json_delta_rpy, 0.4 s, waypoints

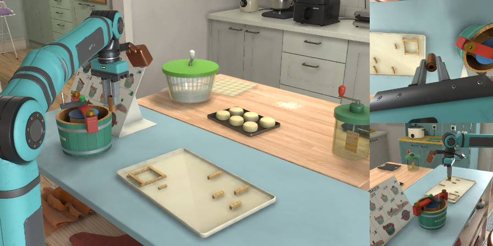R 590 244 240, 0 -1 -100, -1 100 -1, 22. Camera -324 -693 691, 75 54 -38, 58 -81 -1

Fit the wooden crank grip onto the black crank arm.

{"arm": {"position": {"x": 2.5, "y": 163.3, "z": 40.2}, "rotation": {"roll": 0.4, "pitch": 0.1, "yaw": 0.0}, "grip": 0.00}}
